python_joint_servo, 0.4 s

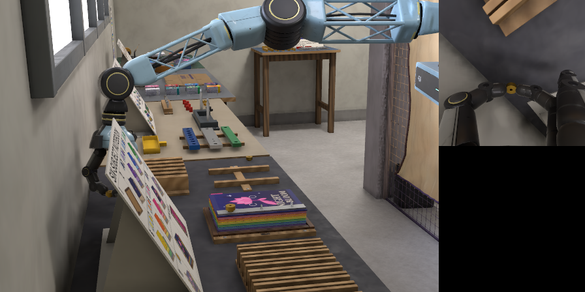R joints -2 84 42 37 -37 61 -136, 985 270 45, 7 18 -98, -94 35 0, 15, tips 0 -22 157, 30 104 173, 0 17 160, -30 107 170. Torso joints 588. Camera 561 1594 526, 11 -96 -26, -99 -10 -2
arm.servo_j([-0.034, 1.460, 0.729, 0.639, -0.639, 1.070, -2.374])
arm.gripper.move(0.015)
arm.move_thumb(0.000, -0.022, 0.157)
arm.move_index(0.030, 0.104, 0.173)
arm.move_middle(0.000, 0.017, 0.160)
arm.move_ring(-0.030, 0.107, 0.170)
torso.move(0.588)

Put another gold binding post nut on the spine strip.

arm.servo_j([0.091, 1.281, 0.726, 1.017, -0.668, 0.932, -2.182])
arm.gripper.move(0.001)
arm.move_thumb(0.000, -0.017, 0.156)
arm.move_index(0.030, 0.109, 0.169)
arm.move_middle(0.000, 0.010, 0.157)
arm.move_ring(-0.030, 0.100, 0.174)
